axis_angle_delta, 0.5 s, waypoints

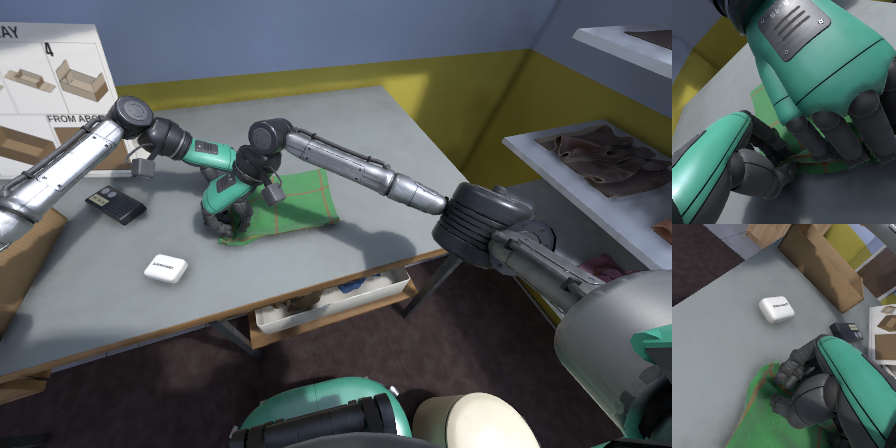R 495 110 796, 0 4 -100, -10 99 3, 12, tips 15 34 124, 21 60 125, 4 62 125, -13 60 122, -27 62 109. L 602 113 795, 1 -5 -100, -9 99 -6, 0, tips 17 -42 122, 21 -57 125, 4 -56 124, -13 -52 121, -28 -53 109. Base. Head -12 42. Camera 167 -17 1220, 58 -15 -80, -20 -98 4

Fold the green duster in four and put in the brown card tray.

right position: 0.0 0.0 -0.1; rotation: -0.63 0.77 -0.11 0.1; gripper: 0.0; thumb: 0.1 1.3 -0.4; index: 0.0 -0.7 -0.2; middle: 0.0 -0.4 -0.1; ring: 0.0 -0.4 0.0; little: 0.0 -0.4 0.0
left position: 0.0 0.0 -0.2; rotation: 0.73 0.69 0.03 0.1; thumb: 0.1 -1.3 -0.5; index: -0.1 1.1 -0.4; middle: 0.0 0.3 -0.1; ring: 0.0 -0.1 0.0; little: 0.0 0.0 0.0
